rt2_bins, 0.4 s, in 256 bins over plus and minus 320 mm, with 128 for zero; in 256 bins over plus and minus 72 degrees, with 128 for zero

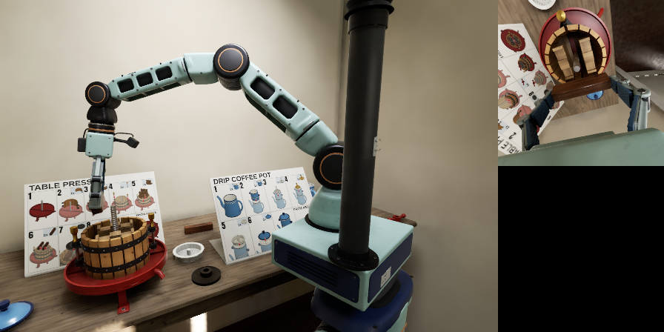R 516 421 264, 3 16 -99, -96 29 2, 119. Base. Camera -274 579 481, 72 -67 -19, -68 -73 -1

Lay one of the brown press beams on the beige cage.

0 128 129 110 127 129 129 53 128 128 128
